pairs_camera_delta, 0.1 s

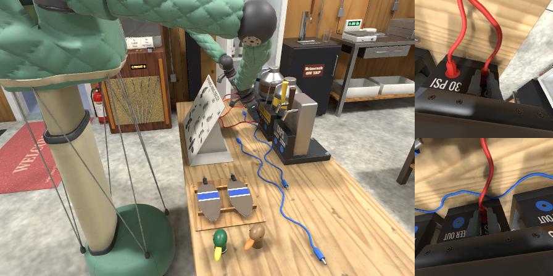R 253 -96 1307, 43 74 51, -15 -50 85, 15. L 198 -298 1648, 42 75 52, -15 -51 85, 15. Base. Camera 664, -2 -86 -51

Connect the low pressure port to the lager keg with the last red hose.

R: position x=+2 y=+2 z=+2 rotation rx=+0.5 ry=+0.8 rz=-1.4 grip=+15 | L: position x=+3 y=+2 z=+2 rotation rx=+0.0 ry=+0.9 rz=-1.5 grip=+15 | base forward=+1 left=+0 turn_left=-0.1
